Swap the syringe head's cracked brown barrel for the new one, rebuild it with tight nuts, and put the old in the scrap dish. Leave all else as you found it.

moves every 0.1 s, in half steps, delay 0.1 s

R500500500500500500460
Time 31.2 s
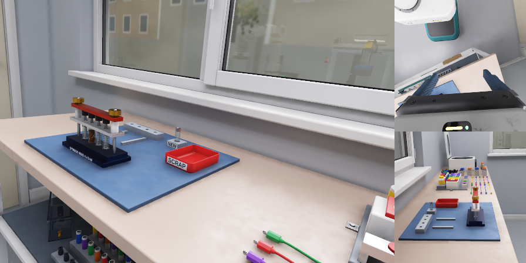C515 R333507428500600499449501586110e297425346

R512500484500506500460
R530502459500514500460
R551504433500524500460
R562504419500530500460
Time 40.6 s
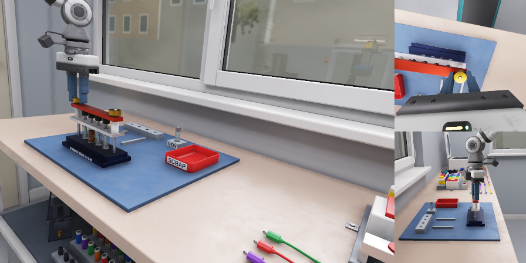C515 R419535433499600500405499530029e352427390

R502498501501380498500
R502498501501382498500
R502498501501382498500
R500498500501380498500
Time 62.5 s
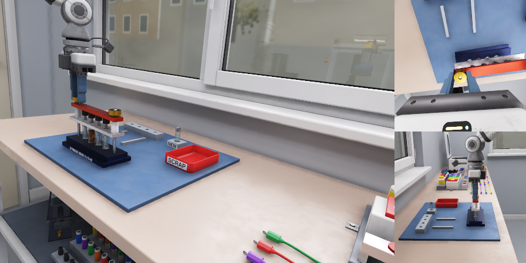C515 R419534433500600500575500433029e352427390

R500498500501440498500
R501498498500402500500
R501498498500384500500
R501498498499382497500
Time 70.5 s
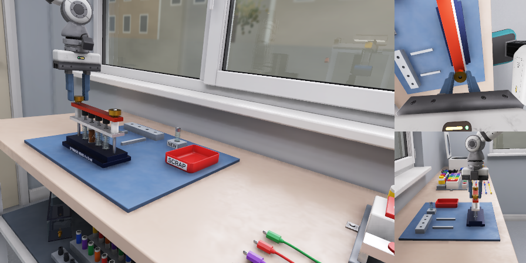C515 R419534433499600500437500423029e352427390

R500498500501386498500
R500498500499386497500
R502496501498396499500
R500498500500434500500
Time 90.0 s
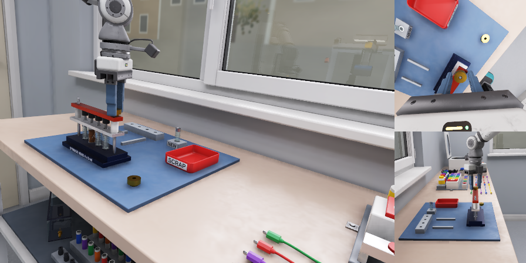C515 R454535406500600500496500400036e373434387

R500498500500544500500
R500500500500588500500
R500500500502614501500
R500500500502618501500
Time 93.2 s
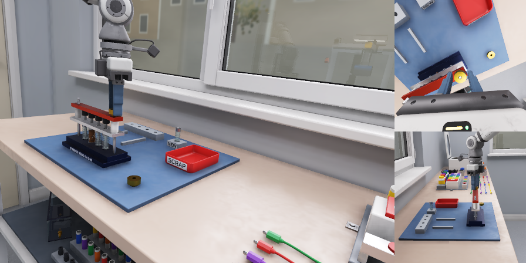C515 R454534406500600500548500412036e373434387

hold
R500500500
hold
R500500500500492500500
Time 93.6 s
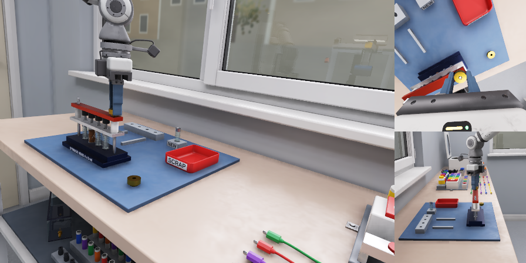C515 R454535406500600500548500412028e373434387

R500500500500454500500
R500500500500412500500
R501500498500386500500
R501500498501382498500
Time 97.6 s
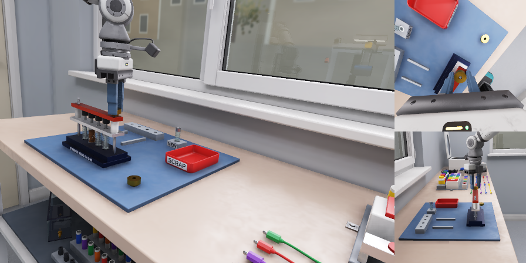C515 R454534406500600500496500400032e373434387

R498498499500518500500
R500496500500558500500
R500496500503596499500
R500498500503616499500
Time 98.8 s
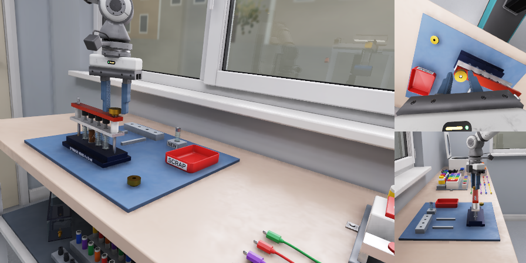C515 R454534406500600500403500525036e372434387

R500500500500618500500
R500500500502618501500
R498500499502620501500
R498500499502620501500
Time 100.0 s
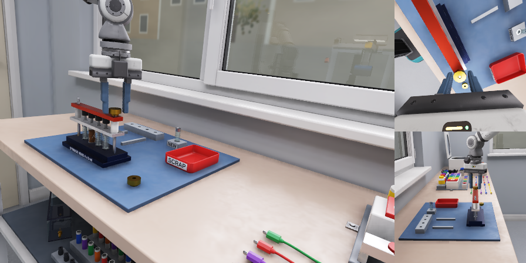C515 R454534406500600500591500542036e372434387

R500500500500620500500
R500500500500620500500
R500500500502620501500
R500500500502618501500
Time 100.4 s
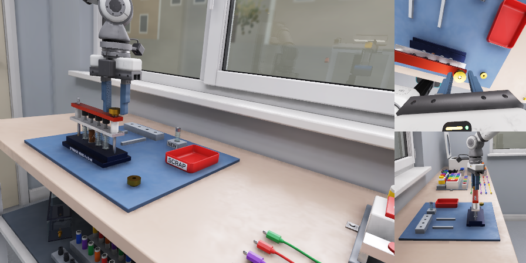C515 R454534406500600500592500462036e372434387

R500500500502602501500
R498500499500560500500
hold
R500500500
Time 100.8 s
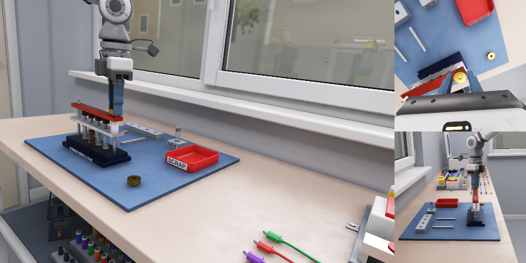C515 R454534406500600500549500413036e373434387

R500500500500500500464
hold
R500500500
hold
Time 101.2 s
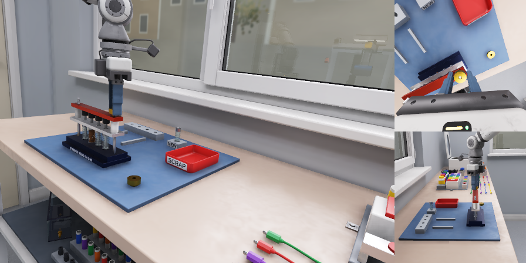C515 R454534406500600500548500412029e372434387

hold
hold
R500498500500482500500
R500498500500440500500
R500498500500402500500
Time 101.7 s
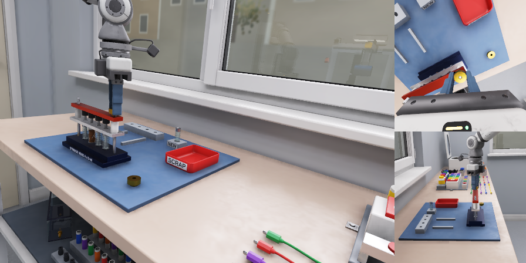C515 R454534406500600500551500414028e372434387

R500498500498384499500
R501498498498382499500
R501498498498382499500
R503498499499380497500
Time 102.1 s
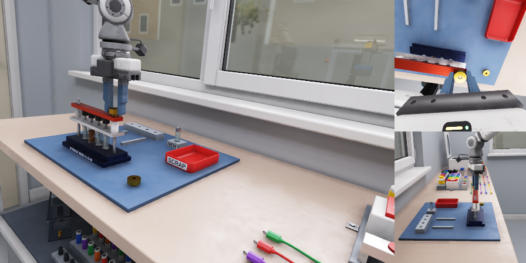C515 R454534406500600500595500470028e373434387

R503498499499380497500
R503498499499380497500
R503498499499382497500
R503498499499382497500
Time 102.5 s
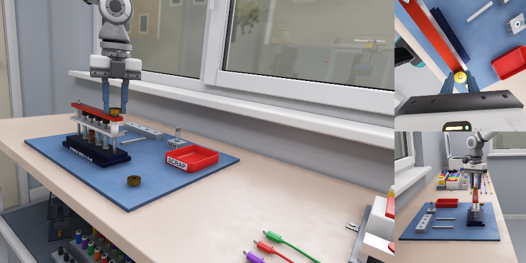C515 R453534406499600500587501549028e373434387

R503498499499380497500
R503498499499380497500
R503498499499380497500
R503498499499380497500
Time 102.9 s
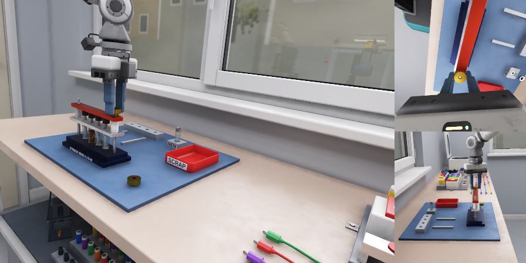C515 R453534406499600500524500597028e373434387

R503498499501380498500
R502498501501382498500
R502498501501382498500
R502498501501380498500
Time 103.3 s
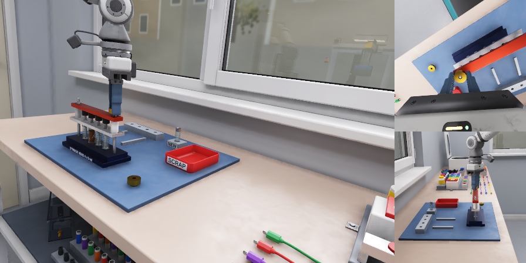C515 R453534406499600500445500584028e373434387

R502498501501380498500
R502498501501380498500
R502498501501382498500
R502498501501380498500
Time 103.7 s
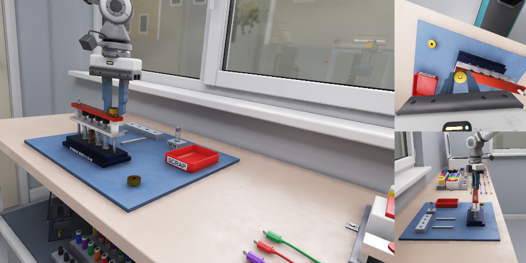C515 R453534406499600500401499517028e373434387

R502498501501380498500
R502496501501380498500
R502496501501382498500
R502496501501382498500
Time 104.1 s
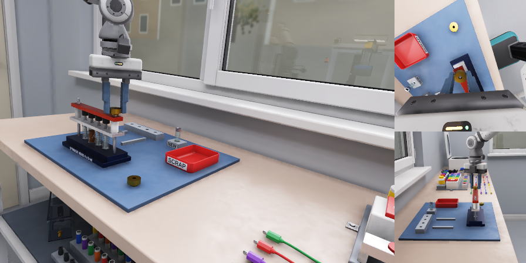C515 R454534406499600500421499439028e373434387

R502494501501380498500
R502494501501398498500
R502494501501440498500
R500494500501478498500
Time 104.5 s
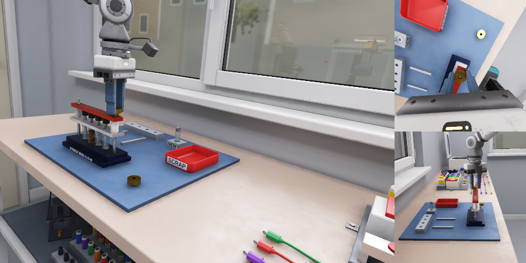C515 R454534406499600500487499401028e373434387

hold
hold
R500500500500500500500
hold
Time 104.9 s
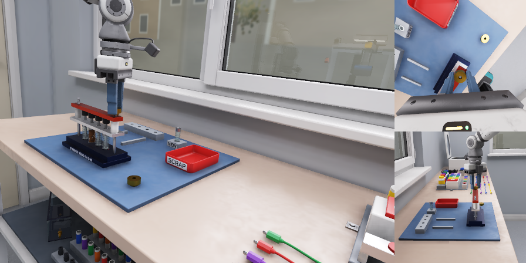C515 R454534406500600500497500400028e372434387

hold
hold
R500500500500500500510
R500500500500500500508
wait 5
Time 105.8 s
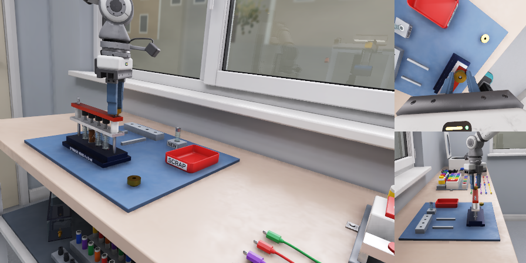C515 R454534406500600499497499400032e373434387

hold
R500498500500510500500
R500496500501548498500
R500496500503588499500
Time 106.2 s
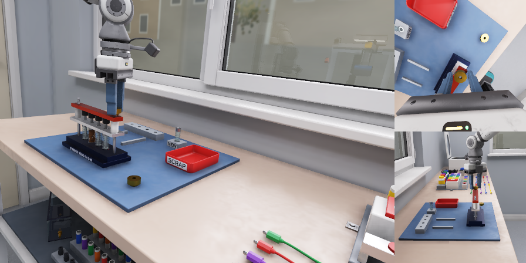C515 R454534406500600499492499400036e373434387

R500498500502610501500
R500500500502614501500
R500500500500614500500
R500500500500614500500
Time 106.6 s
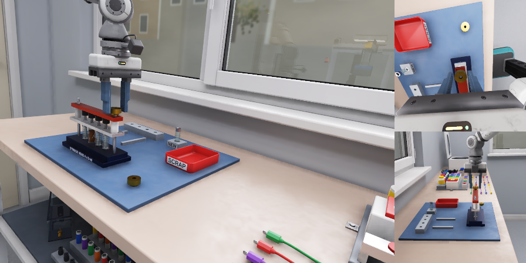C515 R454534406500600500427500432036e372433387

R500500500502614501500
R500500500502614501500
R498500499502614501500
R500500500499614502500
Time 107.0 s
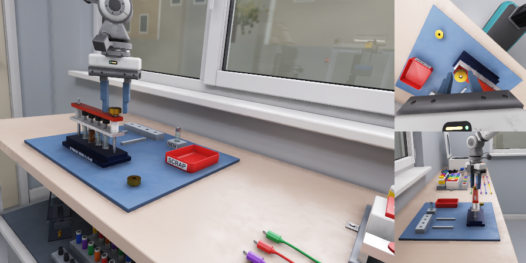C515 R454534406500600500400500504036e372433387

R500502500499614502500
R500500500502614501500
R500500500502614501500
R500500500502614501500
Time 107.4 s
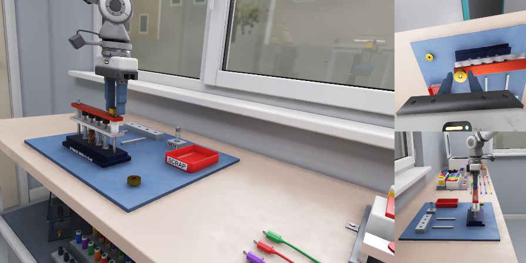C515 R454534406500600500432500573036e372433387

R500502500500614500500
R500500500500604500500
R500498500500566500500
hold
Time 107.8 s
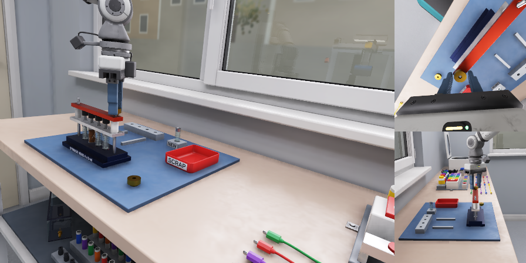C515 R454534406500600500499500600036e372433387

R500500500500504500500
R498500499500500500464
hold
hold
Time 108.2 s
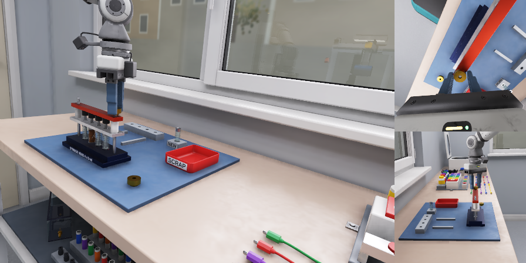C515 R454534406500600500504500600029e372434387

hold
R500498500500490500500
R500498500500452500500
R500498500500412500500
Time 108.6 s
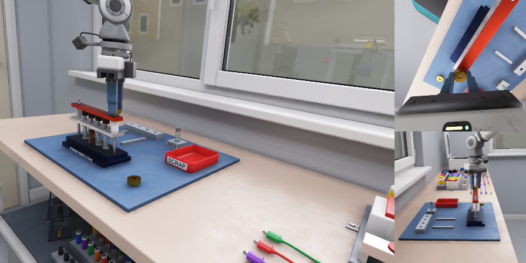C515 R454534406500600500499500600028e372434387

R500498500500390500500
R500498500500388500500
R500498500498386499500
R501498498498386499500
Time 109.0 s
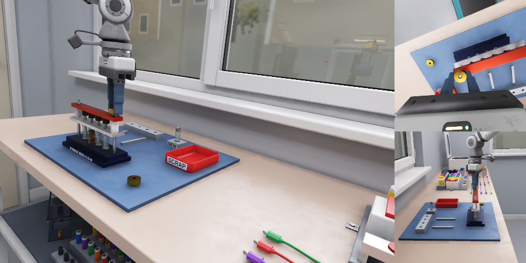C515 R454534406500600500432500574028e372434387

R501498498498386499500
R501498498499386497500
R501498498499386497500
R501498498499386497500
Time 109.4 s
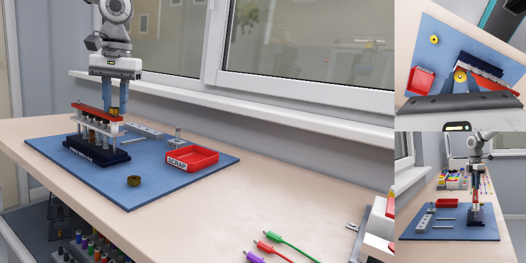C515 R454534406500600501400500504028e372434387

R503498499499386497500
R503498499499386497500
R503496499499386497500
R503496499499384497500
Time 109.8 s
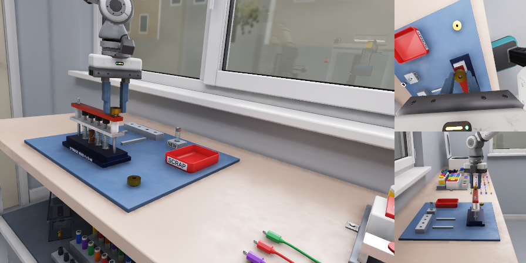C515 R453534406499600500426500432028e373434387

R503496499499384497500
R503498499499396497500
R503498499501434498500
hold
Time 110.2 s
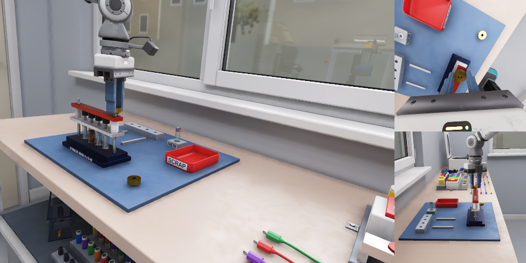C515 R453533406500600500491500400028e372433387

hold
R503496499
R503480499
R505466498498502499500
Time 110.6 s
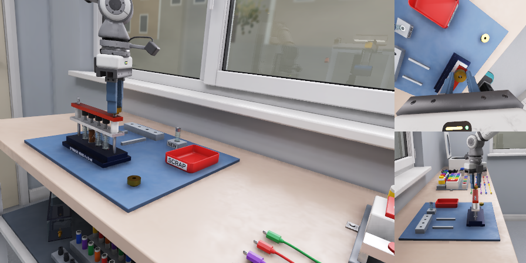C515 R453533406499600500496500400028e372433387

R526476492499514497500
R550504484501528498500
R567546476500540500500
R572572474500544500500
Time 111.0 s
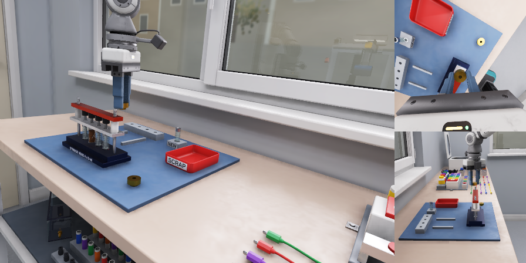C515 R460531404500600500484500401028e374434386

R573588472500546500500
R574590473500546500500
R575590471500544500500
R569588475501542498500
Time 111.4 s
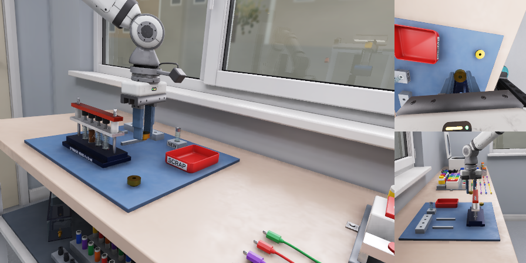C515 R474548399499600500454500411028e391444386

R551586482501532498500
R529578489499518497500
R511554496498506499500
R503528499
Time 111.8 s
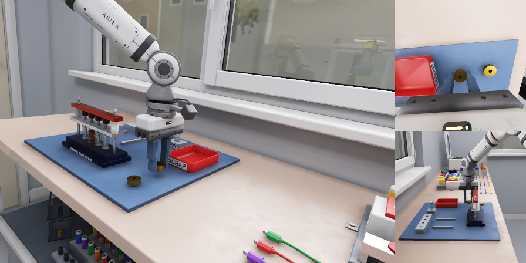C515 R484565395500600500439500421028e404456386

R500508500
hold
hold
R500502500500500500514
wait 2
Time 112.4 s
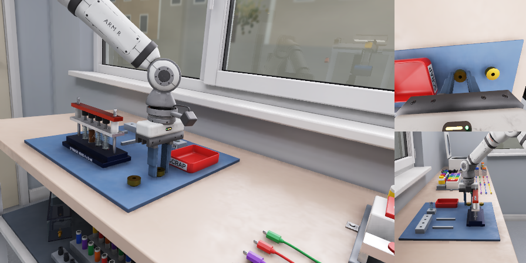C515 R484567395500600500438500421028e406457386

hold
hold
hold
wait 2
R500484500
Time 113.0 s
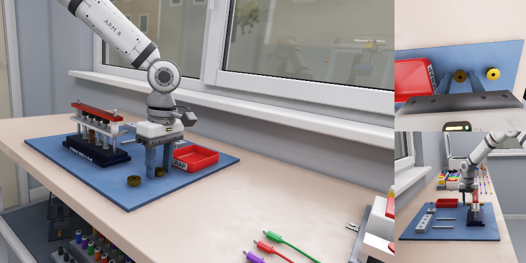C515 R484567395500600500439500421042e406458386

R497464501
R483440508
R466424517
R451416525
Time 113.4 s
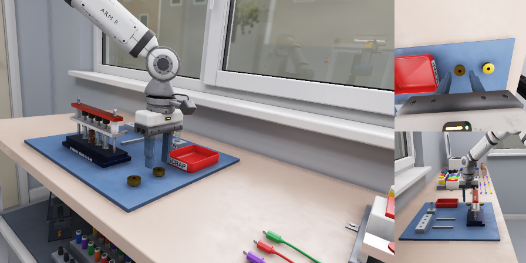C515 R482559396500600500438500421042e403454386

R442414530
R438416533
R436416532
R436418532
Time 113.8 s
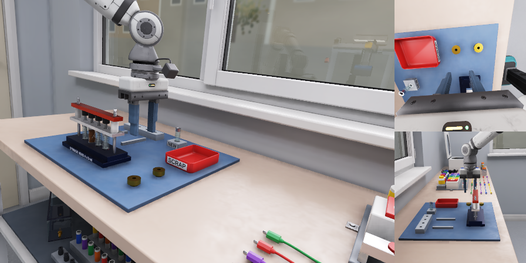C515 R470542402501600500439500421042e389443387

R436422532
R424448539
R413478545
R406508549
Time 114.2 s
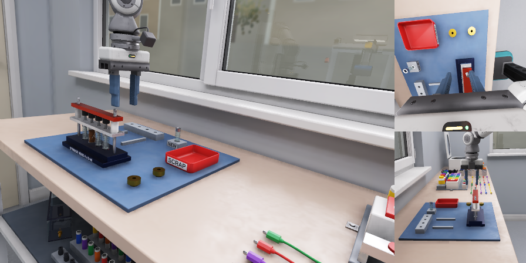C515 R456529409501600500438500421042e375435388

R409522548
R421524540
R439518531502500501500
R467510518
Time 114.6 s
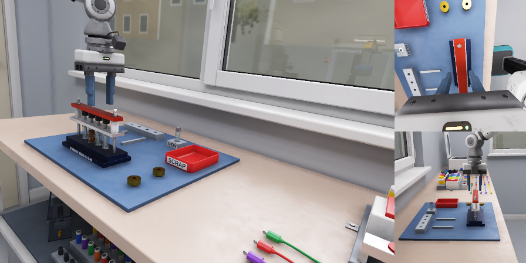C515 R439533418501600499439500421042e363430389

R488506507
hold
R500500500
hold
R500510500
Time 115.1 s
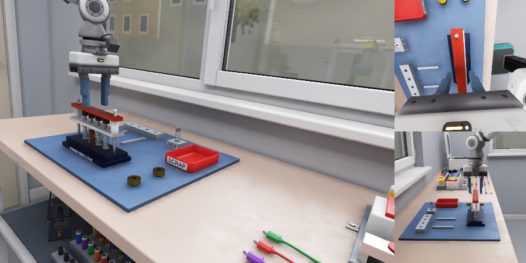C515 R436534420500600500438500421042e361429389

R500530500
R500538500
R500526500
R498510499
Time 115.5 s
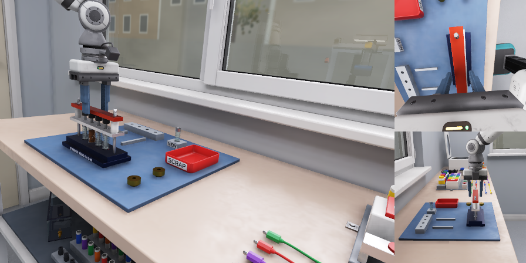C515 R437539420500600500438500421042e363430390

R498502499
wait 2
R500500500500500500460
R500500500500500500460
R500500500500500500460
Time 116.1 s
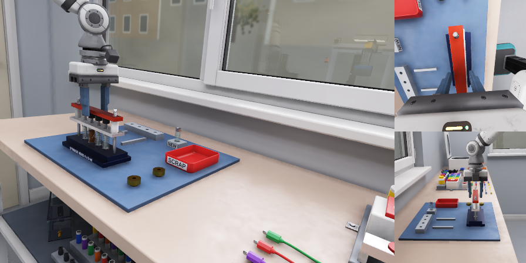C515 R436540420500600500438500421042e363430390

R500498500500500500461
hold
hold
hold
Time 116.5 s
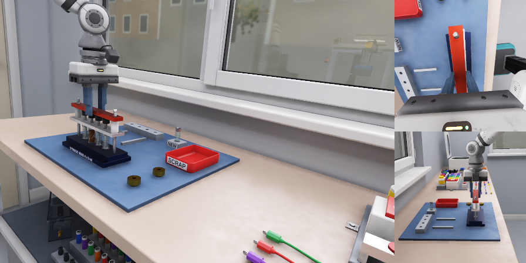C515 R436540420500600500438500421025e363430390

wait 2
R500464500
R500434504
R507442528
R518482557
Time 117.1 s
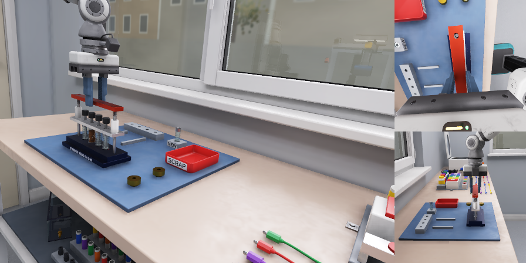C515 R436532420500600500438500421025e361429389

R526528581
R527552588
R526564590
R528564591
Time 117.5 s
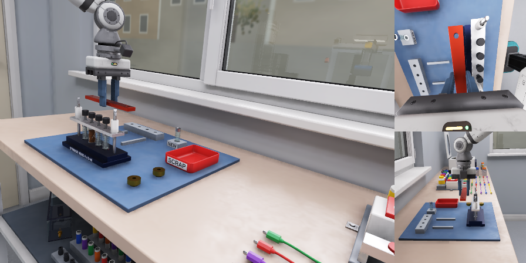C515 R441537436500600500439500421025e367433396

R526566592
R526566590
R526566590
R526566585
